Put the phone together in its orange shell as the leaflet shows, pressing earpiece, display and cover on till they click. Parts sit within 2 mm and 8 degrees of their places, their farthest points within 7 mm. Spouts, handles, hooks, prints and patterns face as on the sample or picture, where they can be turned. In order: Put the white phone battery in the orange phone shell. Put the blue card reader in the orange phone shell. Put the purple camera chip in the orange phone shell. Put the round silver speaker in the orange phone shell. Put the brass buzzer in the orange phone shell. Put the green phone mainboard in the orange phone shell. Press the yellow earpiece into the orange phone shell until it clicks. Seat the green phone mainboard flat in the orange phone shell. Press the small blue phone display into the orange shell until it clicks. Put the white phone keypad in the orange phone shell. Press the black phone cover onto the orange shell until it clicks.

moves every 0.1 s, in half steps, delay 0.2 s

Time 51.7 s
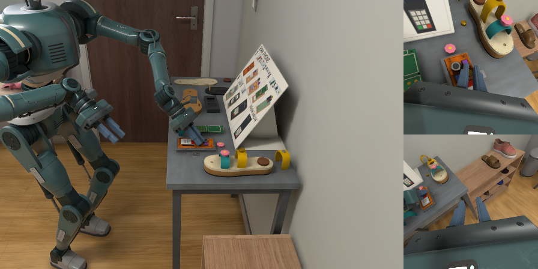C533 R445652469575557467458501409026e361610427 L508681508564569465452501412011e451616594

hold
L500500500500500500505
hold
hold
hold
hold
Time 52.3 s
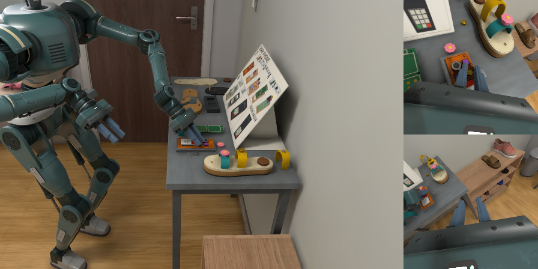C533 R445652469575557467458501409026e361610427 L508681508564569465452501412016e451616594

hold
L500492500
L502482501
L502474507500498500500
L504474514500494503500
L512482533502484504500
L519494553503474505540
L525500568502466507540
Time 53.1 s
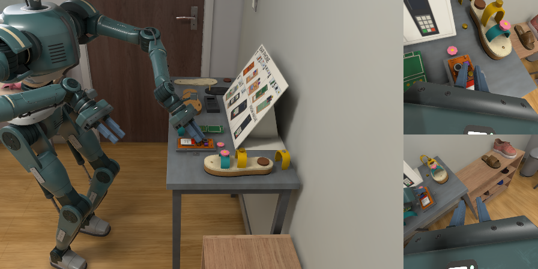C533 R445652469575557467458501409026e361610427 L508676510564569467455500411016e453613596

L528500574501464508540
L528502578503464510532
L526502577503464510500e505492517
L526504574501464508500e503492515
L523506564501468508500
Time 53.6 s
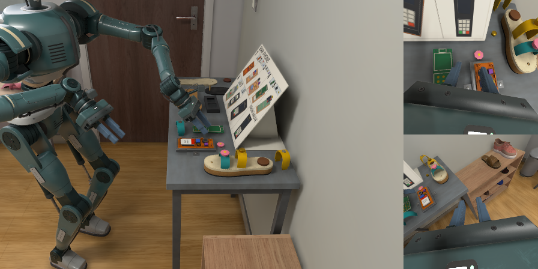C533 R445652469575557467458501409026e361610427 L515676528566575489483500401052e454612602

L517516549501476506500
L512520530500486503500
L504518514
L500510503500498500500
hold
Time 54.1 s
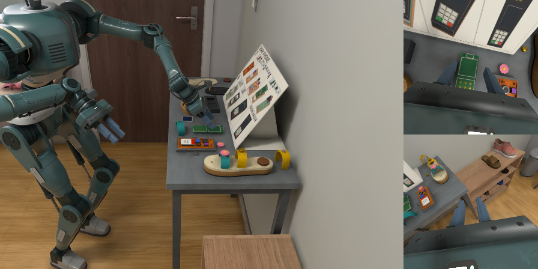C533 R445652469575557467458501409026e361610427 L520679541563578503505500400062e454613604

hold
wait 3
L500504500
L500510500
L502520501502500501500
L500524500502500501497
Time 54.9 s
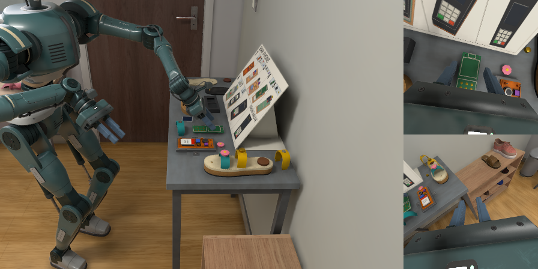C533 R445652469575557467458501409026e361610427 L520681541563578504506500400062e454614603

L500520500
L500512500
L500506500500500500497
L500502500
L500500500500500500497
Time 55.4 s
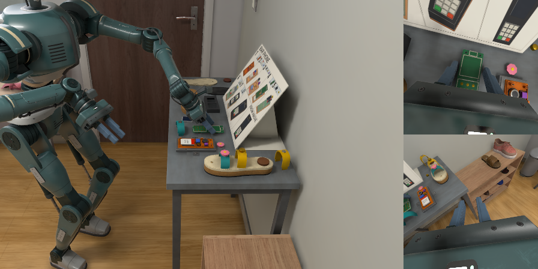C533 R445652469575557467458501409026e361610427 L520685541562578504506501400056e453616602

hold
L500498500500500500497
hold
L500496500500500500497
L500484500
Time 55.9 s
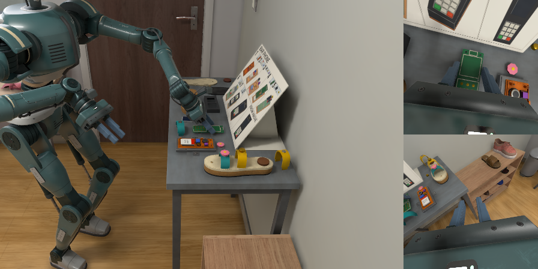C533 R445652469575557467458501409026e361610427 L520685541562578504506501400051e453616602

L498468499
L493444489
L481428475
L461432449
L446454429
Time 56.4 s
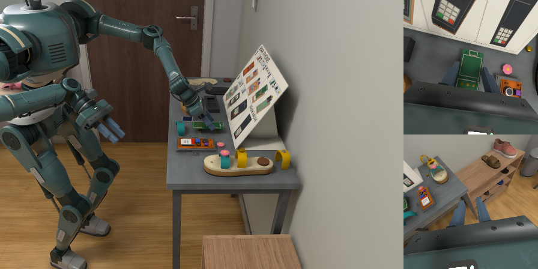C533 R445652469575557467458501409026e361610427 L519677540562578504506501400051e454611603

L449484429
L459504445
L478516470
L492514488
L500508500
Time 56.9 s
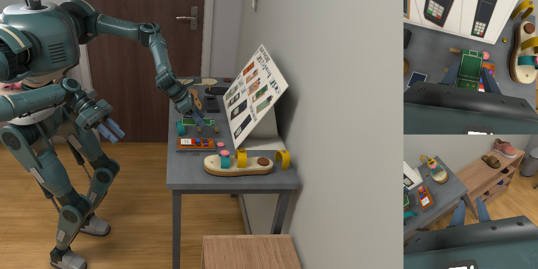C533 R445652469575557466458501409026e361610427 L508669526562578504506501400051e452609594

hold
hold
hold
hold
L501500486
L501502470
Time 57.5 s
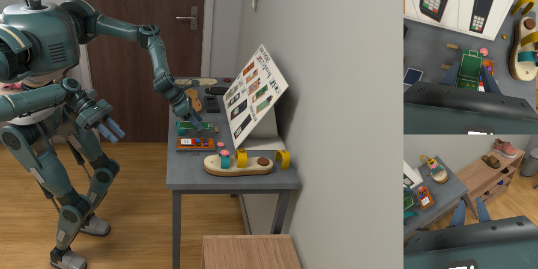C533 R445652469575557467458501409026e361610427 L507671524562578504506501400051e452610592

L500508452
L503516444500502500500
L502524456
L503530474
L502532491
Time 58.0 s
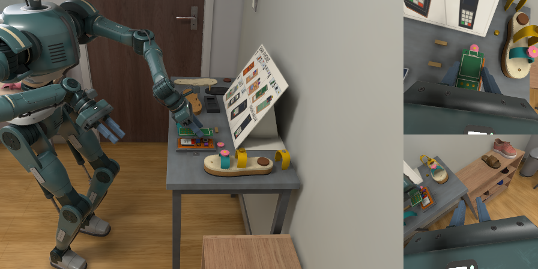C533 R445652469575557466458501409026e361610427 L508674513562578504505501400051e446613579

L500526497
L500518500
L500512500
L500508500
L500506500
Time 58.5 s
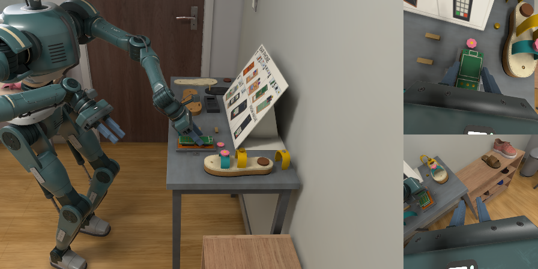C533 R445652469575557467458501409026e361610427 L508680512562578504505501400051e444617577

L500504500
hold
hold
L500502500500500500506
hold
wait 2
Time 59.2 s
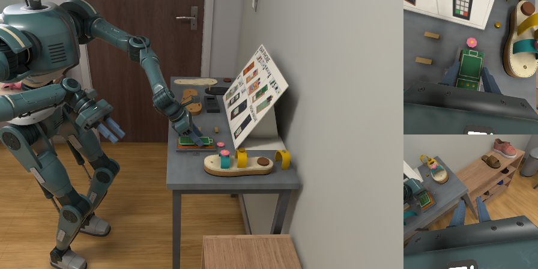C533 R445652469575557467458501409026e361610427 L508681512562578504505501400057e444618576

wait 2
L500488500
L500472500
L502450507500498500500
L507440521
L516446551500496497500
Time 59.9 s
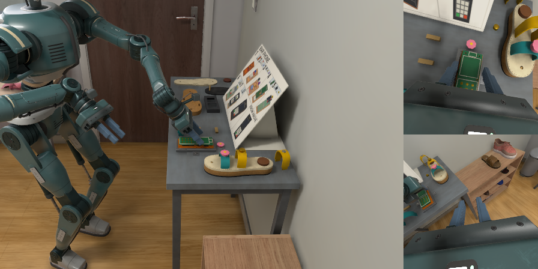C533 R445652469575557467458501409026e361610427 L508676512563578504505501400057e445615578

L523460577500492497468
L530476598501490496500e531474586
L532486604501490496500e526474587
L532492607501490496500e519480589
L532492607501490496500
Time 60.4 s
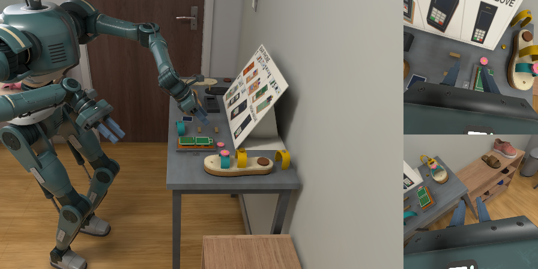C533 R445652469575557467458501409026e361610427 L514666533565576508511501401039e453607597

L532492607501490496500
L531492609501488496500
L532490607501490496500
L532492607501490496500
L532492607501490496500
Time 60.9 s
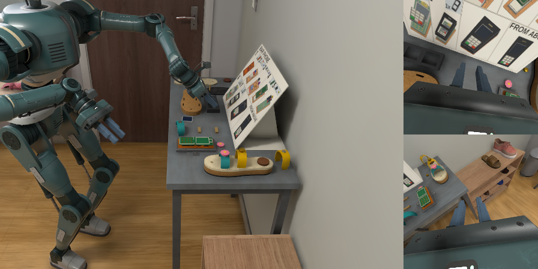C533 R445652469575557467458501409026e361610427 L522664561567573514521501402025e455604619

L532490607504490495500
L532490607504490495500e488490560
L532492607501490496500e484488556
L531492606501490496500
L531490606501490496500
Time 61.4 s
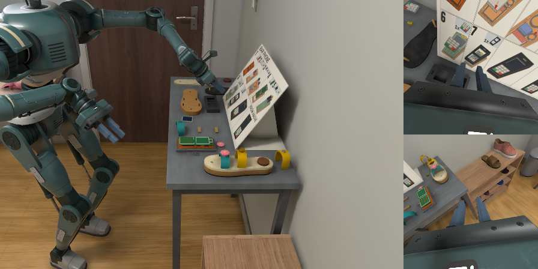C533 R445652469575557467458501409026e361610427 L531662589568570522529501404025e452602636

L531490609502488494500
L531492609502490494500
L531492606502490497500
L532492607502490497500e482496532
L532496607502490494500
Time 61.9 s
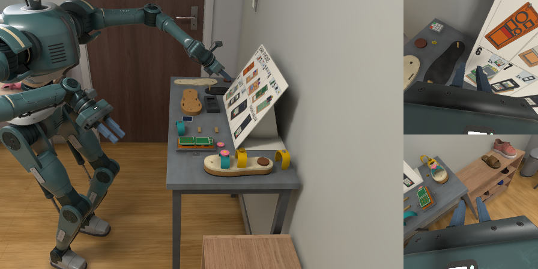C533 R445652469575557467458501409026e361610427 L538660614569567528537501407025e448602647

L531506606502490494500
L529526602502490497500
L528546596502490497500
L526562590502492497500
L525570581501492496500
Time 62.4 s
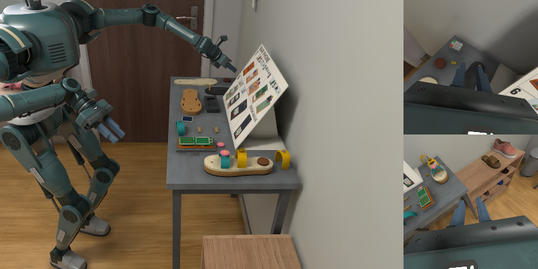C533 R445652469575557467458501409026e361610427 L547664644568564537546501411025e444606653

L519570563501494496500
L512564540502496497500
L506542518
L502524504
hold
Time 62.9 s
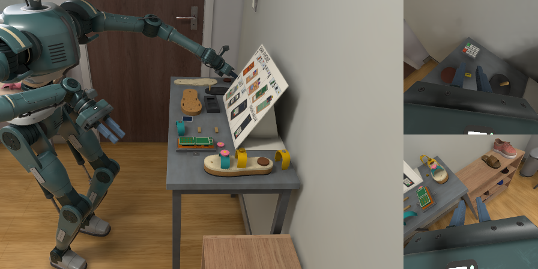C533 R445652469575557467458501409026e361610427 L551679658567562540550501414025e446615649

hold
L500500500
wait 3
L501506498
L501510498
L501520498500502500500
L501522498500502500496
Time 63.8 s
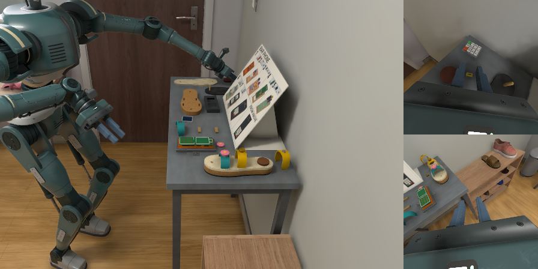C533 R445652469575557467458501409026e361610427 L551682659568562540550501414025e446618646

L501520498
L501512498500500500496
hold
L500500500500500500496
hold
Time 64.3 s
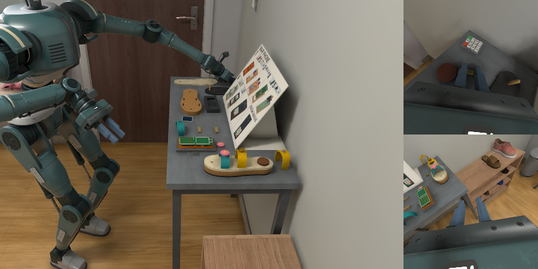C533 R445652469575557467458501409026e361610427 L552686658568562540550502413017e447620644

hold
L500482500
L498458499498500499496e497466523
L497426490
L493406477499502502500
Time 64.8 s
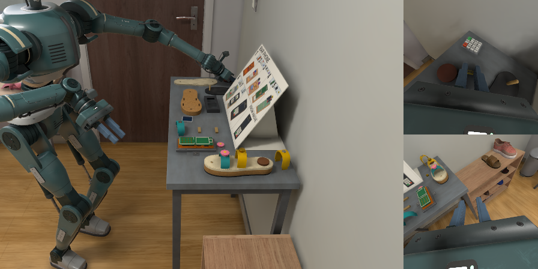C533 R445652469575557467458501409026e361610427 L552682658568562540549501413015e446617647

L487406449500506503500
L480420425500508500500
L475450403500508500500
L472476394500508500500e506478492
L470498387500510500500
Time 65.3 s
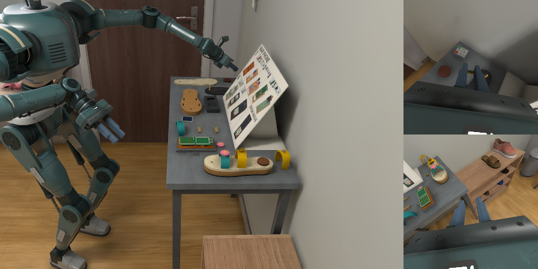C533 R445652469575557467458501409026e361610427 L548662646570562537546501411015e444606654

L470508387500512500500
L471512388500510500500
L471514385500510500500
L468514386500510500500e520502455
L470514387500512500500e520502452
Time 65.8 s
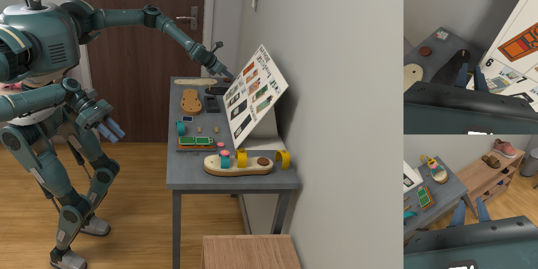C533 R445652469575557466458501409026e361610427 L540663614573562530537501407015e448604647

L470512387500512500500e522506443
L470514387500510500500e519506441
L469512388500510500500
L469514388500510500500
L470512387500510500500
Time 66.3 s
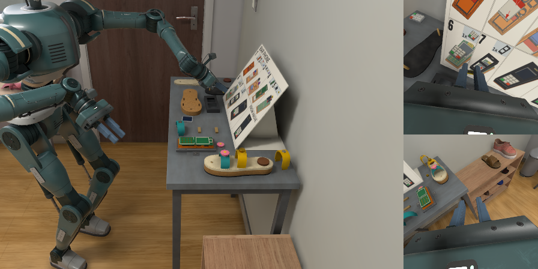C533 R445652469575557466458501409026e361610427 L531666584576561523528501404015e453606632

L471512388499510502500
L470512387499512502500
L469514388500512500500
L468512386500512500500e497510413
L469512388500510500500
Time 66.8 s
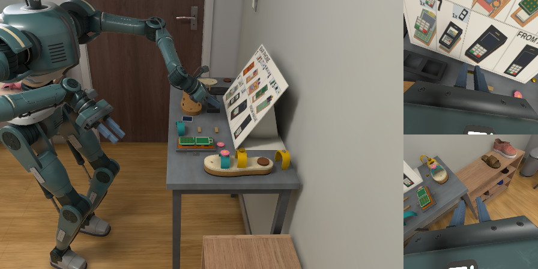C533 R445652469575557466458501409026e361610427 L523669555577562515518501402015e455610613

L469512388500510500500
L469514388500510500500
L470512390500510500500
L469512397498510499500
L476512417498510499500
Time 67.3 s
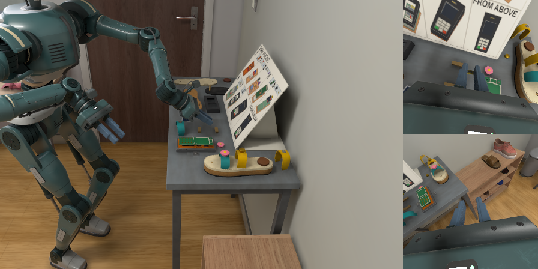C533 R445652469575557466458501409026e361610427 L516672528578562509511501401015e452613594

L485512445
L494508472
L497506490500502500500
hold
L502502501
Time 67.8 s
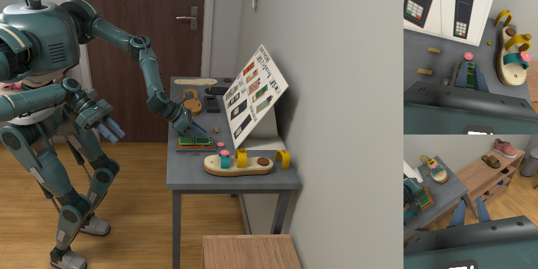C533 R445652469575557467458501409026e361610427 L511675512579562504505501400015e445618578

hold
hold
hold
L516502502
L532506502
L536514503
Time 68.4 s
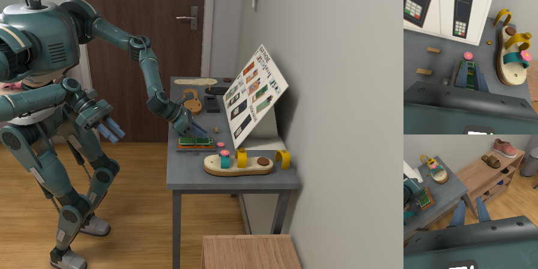C533 R445652469575557467458501409026e361610427 L512675512579562504505501400015e444618577

L528516500
L517514501
L506510499
hold
hold
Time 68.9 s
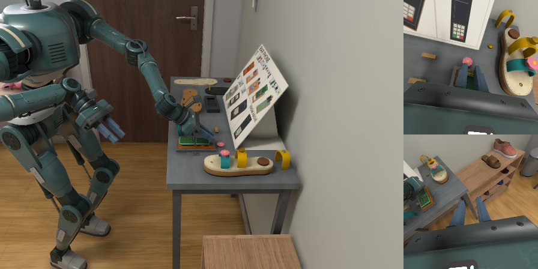C533 R445652469575557466458501409026e361610427 L519678513579562504505501400015e441621573

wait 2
L499508502502500501505
L499512502500500503500
L499518502
L499522502499500504500
hold
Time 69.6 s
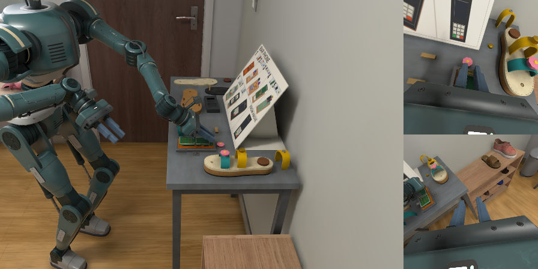C533 R445652469575557466458501409026e361610427 L519679513579561504504501400015e441621573

hold
L498526503499500507492
L498534503
L496542505500500510500
L496550505
